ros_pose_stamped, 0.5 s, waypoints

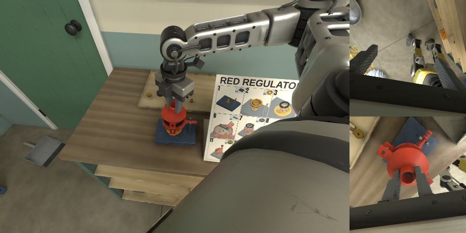R 369 -278 960, 0 0 -100, -100 -10 0, 28. L 292 278 1247, 0 0 -100, 0 -100 0, 110. Base. Head -41 51. Camera 98 -50 1342, 48 -41 -77, -65 -76 0
right_pose: {position: {x: 0.3691, y: -0.2781, z: 0.9597}, orientation: {x: -0.741, y: 0.671, z: -0.001, w: 0.000}}
right_gripper: {position: 0.0276}
left_pose: {position: {x: 0.2924, y: 0.2778, z: 1.2473}, orientation: {x: -1.000, y: 0.000, z: 0.000, w: 0.000}}
left_gripper: {position: 0.1100}
base: {forward: 0.0000, left: 0.0000, turn_left: 0.000}
head: {pan: -0.708, tilt: 0.886}

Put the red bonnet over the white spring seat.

right_pose: {position: {x: 0.3693, y: -0.2780, z: 0.9530}, orientation: {x: -0.744, y: 0.668, z: -0.001, w: -0.004}}
right_gripper: {position: 0.0000}
left_pose: {position: {x: 0.2924, y: 0.2780, z: 1.2472}, orientation: {x: -1.000, y: 0.000, z: 0.000, w: 0.000}}
